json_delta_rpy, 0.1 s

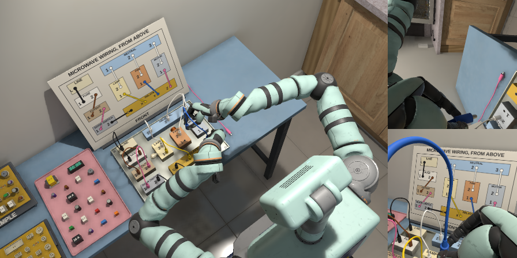R 538 28 229, 2 66 -75, 100 -4 0, 1, tips 13 29 104, 13 49 105, 5 37 55. L 459 5 229, 64 7 -77, -17 98 -5, 2, tips 14 -29 104, 13 -48 105, 6 -38 52. Base. Camera 10 302 1289, 42 -23 -88, -58 -81 -6

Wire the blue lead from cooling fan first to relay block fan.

{"right": {"position": {"x": 1.0, "y": 0.3, "z": -20.3}, "grip": 0.00}, "left": {"position": {"x": 1.4, "y": -0.5, "z": -20.6}, "grip": 0.00}}
